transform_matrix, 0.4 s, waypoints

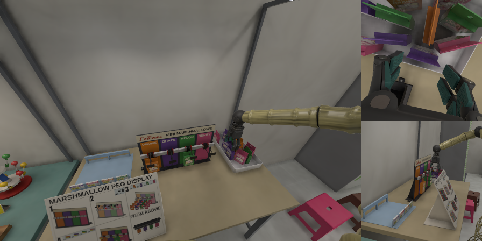R 770 -366 140, 0 0 -100, -97 -23 0, 79. Base. Camera 139 -1 761, 84 0 -55, 0 -100 0
matrix: 0.233 -0.972 0.001 0.770 -0.972 -0.233 0.003 -0.366 -0.003 -0.002 -1.000 0.140; gripper: 0.079
base: 0.000 0.000 0.000

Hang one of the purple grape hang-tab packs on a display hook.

matrix: 0.229 -0.973 0.002 0.771 -0.973 -0.229 0.003 -0.365 -0.003 -0.003 -1.000 0.106
